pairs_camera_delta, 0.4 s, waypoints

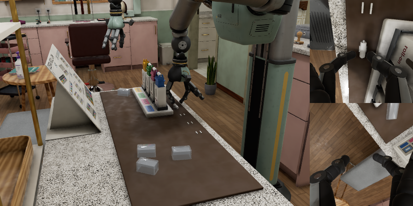R -184 -288 1429, 2 93 36, -35 35 -87, 45, tips 0 -32 145, 23 99 132, 0 30 147, -23 103 129. L 94 -14 1191, -4 94 35, -96 6 -26, 19, tips 0 19 145, 23 -102 129, 0 -18 147, -23 -101 131. Base. Camera 1231, -3 -93 -37

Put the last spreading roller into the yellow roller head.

R: position x=+0 y=+0 z=+0 grip=+1 thumb thumb_x=+0 thumb_y=+0 thumb_z=+0 index index_x=+0 index_y=+5 index_z=-4 middle middle_x=+0 middle_y=+0 middle_z=+0 ring ring_x=+0 ring_y=+0 ring_z=+0 | L: position x=+0 y=+16 z=+7 rotation rx=+0.0 ry=+0.0 rz=+0.0 thumb thumb_x=+0 thumb_y=+0 thumb_z=+0 index index_x=+0 index_y=+0 index_z=+0 middle middle_x=+0 middle_y=+0 middle_z=+0 ring ring_x=+0 ring_y=-3 ring_z=-3 | base forward=+0 left=+0 turn_left=+0.0
